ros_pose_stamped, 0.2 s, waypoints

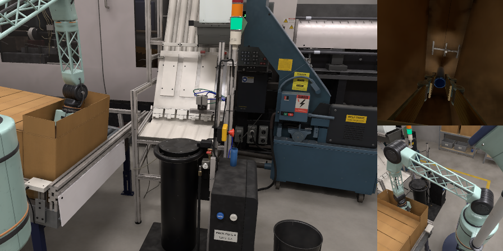R 630 113 643, -27 13 -95, 0 -99 -13, 30. Base. Camera -624 -716 1268, 94 17 -30, 18 -98 2
pose: {position: {x: 0.6298, y: 0.1131, z: 0.6427}, orientation: {x: -0.988, y: -0.008, z: 0.137, w: 0.065}}
gripper: {position: 0.0305}
base: {forward: 0.0000, left: 0.0000, turn_left: 0.000}

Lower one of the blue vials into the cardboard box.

pose: {position: {x: 0.6311, y: 0.1153, z: 0.6276}, orientation: {x: -0.989, y: -0.008, z: 0.129, w: 0.066}}
gripper: {position: 0.0000}
